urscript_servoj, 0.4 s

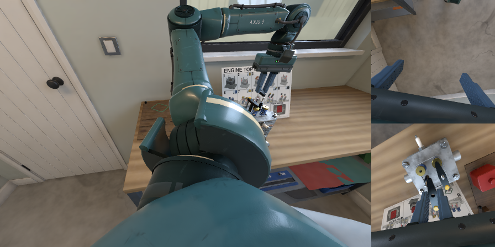R joints 142 55 38 95 -117 -92 -84, -142 -592 247, 0 -1 -100, 98 17 0, 16. L joints 114 18 -99 80 -67 93 -119, 488 53 225, 0 0 -100, 0 100 0, 110. Torso joints 366. Base. Head -77 40. Camera 48 -83 454, 17 -75 -64, -98 -22 0
servoj([2.4766, 0.9610, 0.6642, 1.6655, -2.0366, -1.6117, -1.4661]) # right
rq_move(217) # right
servoj([1.9891, 0.3116, -1.7269, 1.3960, -1.1755, 1.6191, -2.0782]) # left
rq_move(0) # left
set_torso([0.366])
set_base([0.000, 0.000, 0.0000])
set_head([-1.3508, 0.6967])

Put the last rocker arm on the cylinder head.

servoj([2.5513, 0.9744, 0.6114, 1.6714, -2.0550, -1.5830, -1.7111]) # right
rq_move(254) # right
set_base([0.000, 0.000, -0.0003])
set_head([-1.3479, 0.6965])
